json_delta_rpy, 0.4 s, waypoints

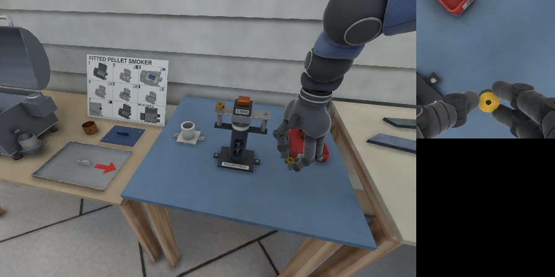R 567 -43 113, 0 0 -100, -62 -78 0, 14, tips 0 -18 176, 15 16 178, -15 19 178. Base. Camera 134 28 507, 70 29 -65, 37 -93 0

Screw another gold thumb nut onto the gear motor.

{"arm": {"position": {"x": 22.0, "y": 36.8, "z": 109.4}, "rotation": {"roll": -0.2, "pitch": 0.3, "yaw": 0.0}, "grip": 0.00, "thumb": {"thumb_x": 0.0, "thumb_y": 10.7, "thumb_z": -4.1}, "index": {"index_x": 0.0, "index_y": -8.5, "index_z": -3.1}, "middle": {"middle_x": 0.0, "middle_y": -7.0, "middle_z": -2.3}}, "base": {"forward": 0.1, "left": 0.1, "turn_left": 0.0}}
